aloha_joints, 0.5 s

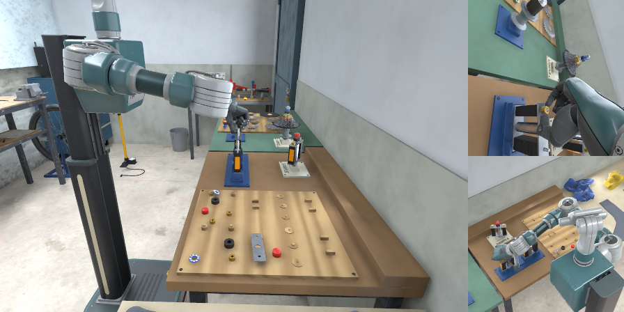R joints 80 9 -96 109 38 -73 44, 452 179 107, 29 -18 -94, 53 85 0, 5, tips 17 32 106, 18 62 108, 7 43 74, -10 39 64, -22 39 59. Torso joints 734. Base. Camera 498 -869 440, -6 92 -38, 100 7 1
[1.392, 0.151, -1.681, 1.905, 0.659, -1.267, 0.774, 0.05, 0.017, 0.032, 0.106, 0.018, 0.062, 0.108, 0.007, 0.043, 0.074, -0.010, 0.039, 0.064, -0.022, 0.039, 0.059, 0.734, 0.000, 0.000, 0.000]

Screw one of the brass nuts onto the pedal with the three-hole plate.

[1.307, -0.093, -1.618, 1.695, 0.625, -1.841, 1.335, 0.00, 0.019, 0.042, 0.102, 0.020, 0.051, 0.103, 0.007, 0.043, 0.071, -0.010, 0.040, 0.064, -0.021, 0.039, 0.058, 0.735, 0.000, 0.000, 0.000]
